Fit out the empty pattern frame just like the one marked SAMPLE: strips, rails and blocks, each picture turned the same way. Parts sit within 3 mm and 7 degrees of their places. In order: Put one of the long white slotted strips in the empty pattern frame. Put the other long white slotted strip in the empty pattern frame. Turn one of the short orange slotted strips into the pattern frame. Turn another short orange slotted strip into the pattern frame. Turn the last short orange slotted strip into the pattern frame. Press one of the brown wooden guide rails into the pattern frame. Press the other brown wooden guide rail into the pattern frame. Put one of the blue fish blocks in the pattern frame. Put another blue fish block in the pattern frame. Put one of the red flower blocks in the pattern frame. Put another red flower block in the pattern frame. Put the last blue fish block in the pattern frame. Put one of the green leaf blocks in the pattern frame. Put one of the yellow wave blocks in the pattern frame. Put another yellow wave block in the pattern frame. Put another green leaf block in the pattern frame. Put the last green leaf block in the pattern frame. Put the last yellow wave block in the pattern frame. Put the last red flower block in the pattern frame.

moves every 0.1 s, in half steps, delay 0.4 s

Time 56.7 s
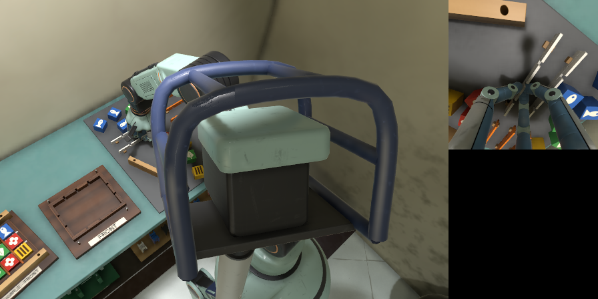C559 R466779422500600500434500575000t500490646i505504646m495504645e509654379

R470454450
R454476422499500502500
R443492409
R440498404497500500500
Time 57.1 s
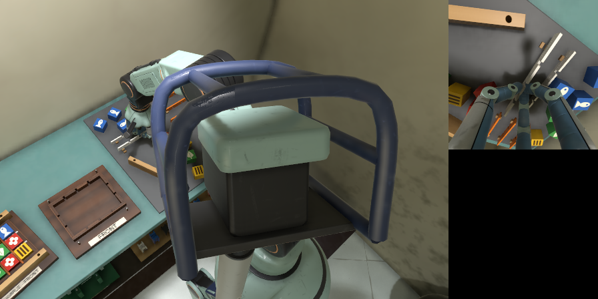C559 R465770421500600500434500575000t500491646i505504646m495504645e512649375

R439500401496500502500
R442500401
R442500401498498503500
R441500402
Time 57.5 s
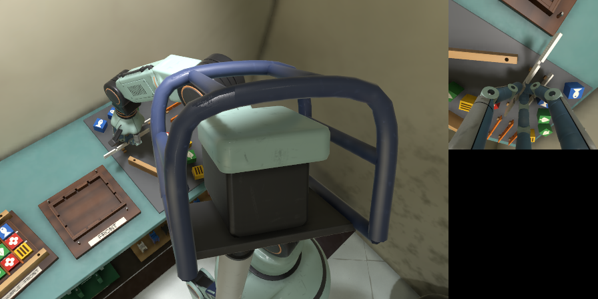C559 R453765402499600500434500575000t500491646i505504646m495504645e508646366

R443502406498500503500
R449508416
R463518437
R476526462497500500500
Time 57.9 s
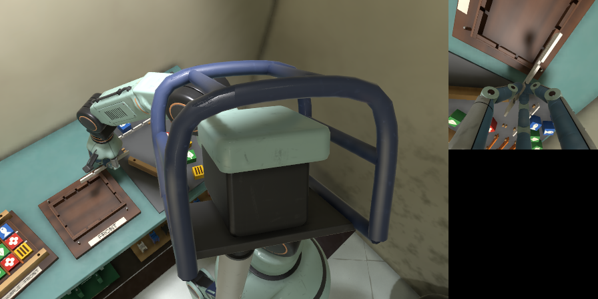C559 R442765383498600499434500575000t500491646i505504646m495504645e502646357

R491518483
R498506496
hold
hold
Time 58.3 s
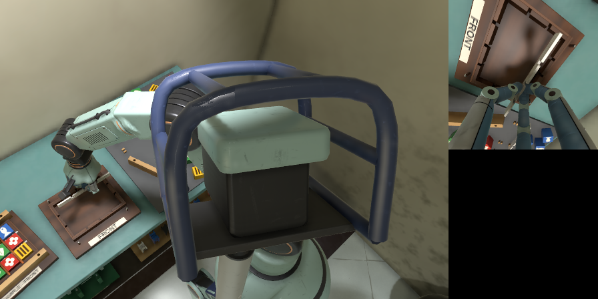C559 R431769366497600498434500575000t500491646i505504646m495504645e496649352

R501504498497500500500
R504506495494500498500
R504508495
R501508498
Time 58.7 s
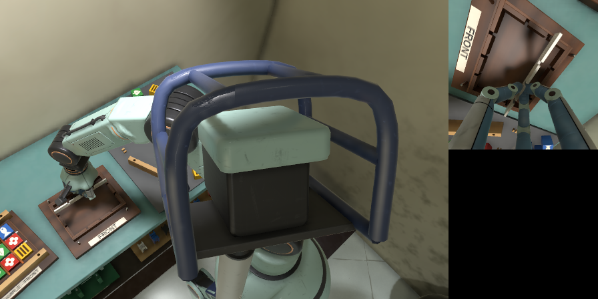C559 R431770366497600497434500575000t500491646i505504646m495504645e496650352

R500506500
R500506500
R499504502
R499504502499498502500
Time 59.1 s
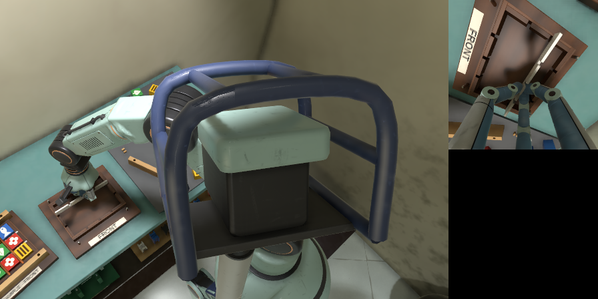C559 R431771365498600495434503575000t500491646i505504646m495504645e495651352

R500502500
R504502498500500500500
R504502501
R503502502
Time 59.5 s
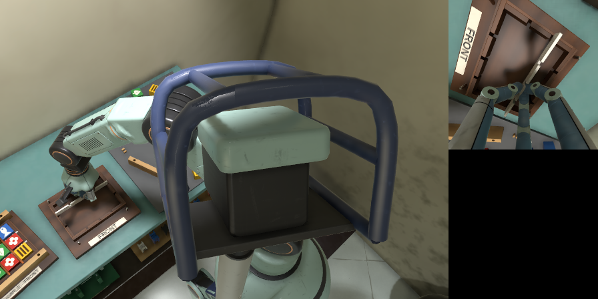C559 R431772365497600494433503574000t500491646i505504646m495504645e495651353

R500504503502500497500
R499504502504500495500
R499504502504500495500
R499502502
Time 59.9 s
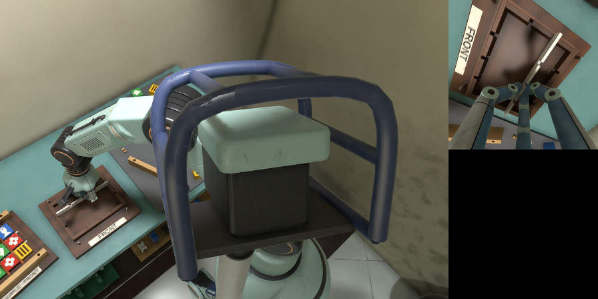C559 R432773365498600494433503575000t500491646i505504646m495505645e495651353

R500502500503500500500
R502502497
R501502498501500498500
R500502500
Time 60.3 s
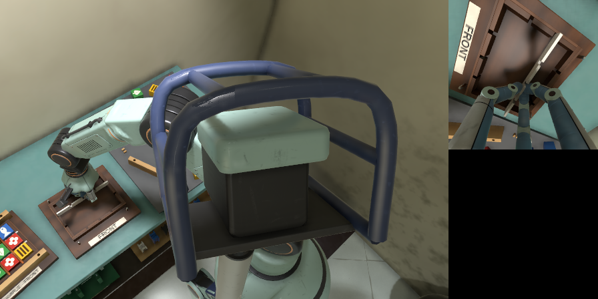C559 R432773365501600497434503575000t500491646i505504646m495504645e493652352

R499504502
R500502500
R500500500
hold
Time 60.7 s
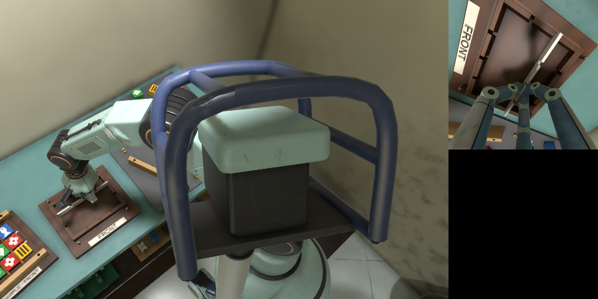C559 R432774365501600498434503575000t500491646i505504646m495505645e493653352

R500502500t500518489i479487483m520487484
R500508500t500506497i492495496m507495496
R500514500t500499500i501500500m499500500
R500514500t500497500i503501500m498501500
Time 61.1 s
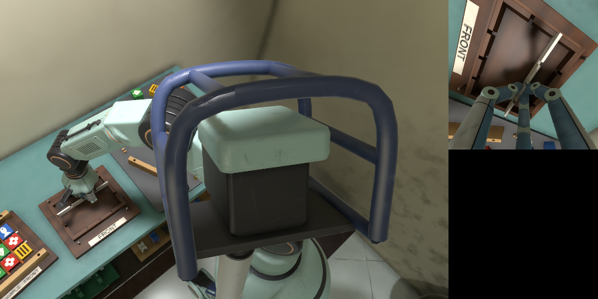C559 R432774365501600498434503575000t500491646i505504646m495505645e493653352

R500508500t500496499i504502499m496502499
Rt500491500i509504500m491504500
Ri510504500m490504501
Rt500496501i507503501
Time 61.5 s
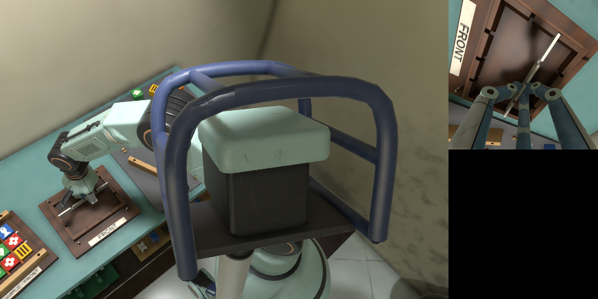C559 R432776365501600498434503575004t500488647i507506646m493506646e492654352

R500494500
R500476500
R504460505500502500500
R514454531500514500500
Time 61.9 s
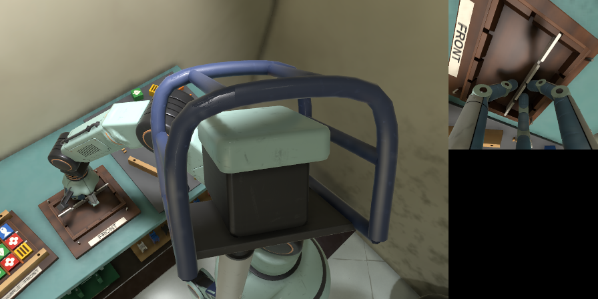C559 R432777365501600498434503575023t500480647i517510646m483510646e492654352

R525458559500528500500
R536474585500538500500
R544490601501546498500
R546498608501548498500
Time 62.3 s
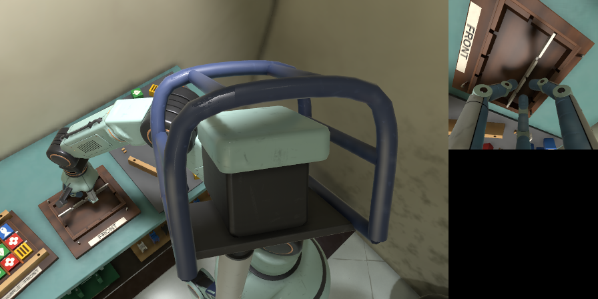C559 R433770368501600498437502577024t500480647i517510647m483510646e496650353

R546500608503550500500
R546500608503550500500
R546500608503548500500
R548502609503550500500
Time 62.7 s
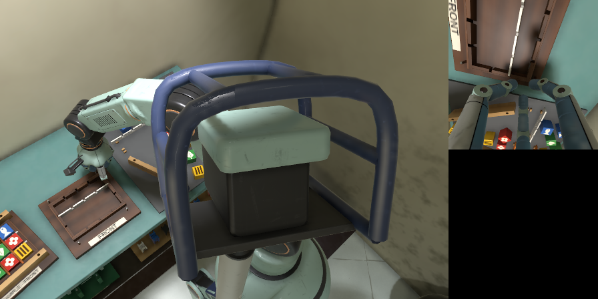C559 R442766388501600497465503594024t500480647i517510647m483510646e502648361

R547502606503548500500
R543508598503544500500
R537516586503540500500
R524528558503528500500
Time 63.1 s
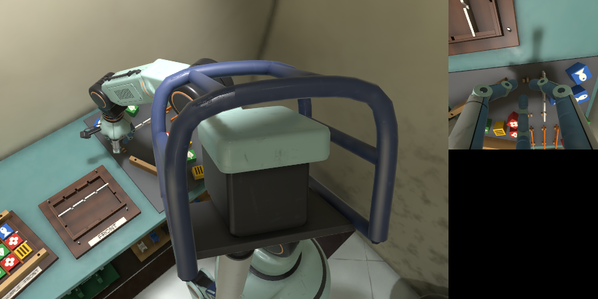C559 R453766412500600499502501600024t500480647i517510647m483510646e507650371

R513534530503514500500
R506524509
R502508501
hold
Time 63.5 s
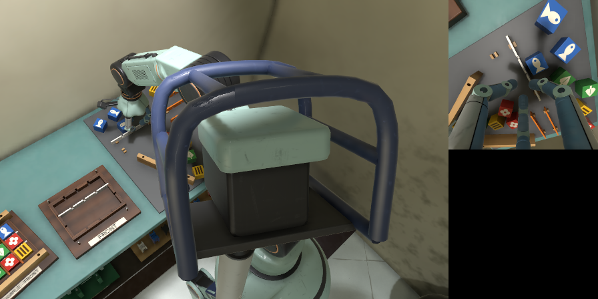C559 R461771430500600500532500595024t500480647i517510647m483510646e509655380

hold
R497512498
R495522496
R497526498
